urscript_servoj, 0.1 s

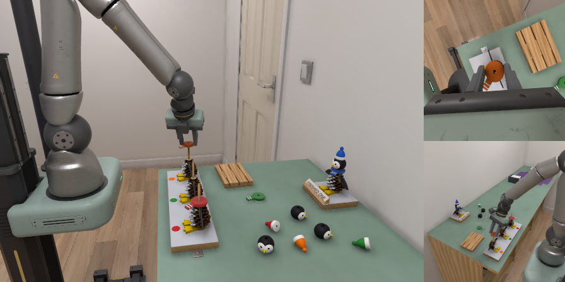R joints -4 2 -4 139 41 40 74, 374 92 156, 12 42 -90, 96 -28 0, 36. Torso joints 481. Base. Camera 303 -783 485, 16 92 -35, 99 -17 0
servoj([-0.0617, 0.0265, -0.0673, 2.4244, 0.7187, 0.6915, 1.2895])
rq_move(172)
set_torso([0.481])
set_base([0.000, 0.000, 0.0000])

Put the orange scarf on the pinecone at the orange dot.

servoj([-0.0612, 0.0380, -0.0667, 2.4282, 0.7311, 0.6810, 1.2738])
rq_move(176)
